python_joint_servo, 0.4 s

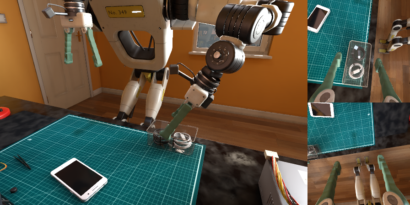R joints 152 -2 -110 95 -66 28 -172, 512 15 994, 0 0 -100, 0 -100 0, 124. L joints 102 64 -76 92 -71 17 28, 548 376 829, 0 -50 -87, -100 0 0, 113. Torso joints 373. Camera 1014 494 1107, -86 -33 -39, -37 93 1
right.servo_j([2.661, -0.027, -1.918, 1.665, -1.159, 0.487, -3.010])
right.gripper.move(0.124)
left.servo_j([1.774, 1.109, -1.332, 1.609, -1.244, 0.304, 0.494])
left.gripper.move(0.113)
torso.move(0.373)

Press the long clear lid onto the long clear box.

left.servo_j([1.938, 1.174, -1.387, 1.697, -1.308, 0.377, 0.559])
left.gripper.move(0.124)
